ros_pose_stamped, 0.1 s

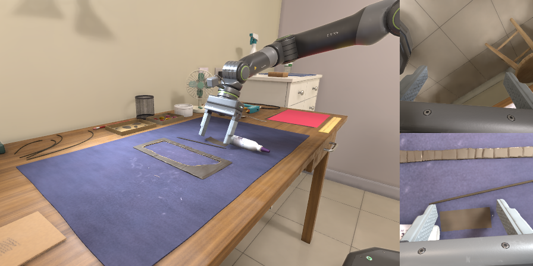R 419 -599 26, 41 -1 -91, 10 -99 6, 85. L 598 -27 84, 5 -31 -95, 81 -54 22, 110. Camera 912 -157 245, -66 -68 -30, -72 69 1
right_pose: {position: {x: 0.4192, y: -0.5992, z: 0.0265}, orientation: {x: 0.976, y: 0.054, z: 0.209, w: 0.018}}
right_gripper: {position: 0.0850}
left_pose: {position: {x: 0.5980, y: -0.0271, z: 0.0845}, orientation: {x: 0.875, y: 0.457, z: -0.050, w: 0.152}}
left_gripper: {position: 0.1100}

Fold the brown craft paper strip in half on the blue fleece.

right_pose: {position: {x: 0.4186, y: -0.5987, z: 0.0240}, orientation: {x: 0.976, y: 0.054, z: 0.210, w: 0.018}}
left_pose: {position: {x: 0.5981, y: -0.0270, z: 0.0844}, orientation: {x: 0.875, y: 0.457, z: -0.050, w: 0.152}}
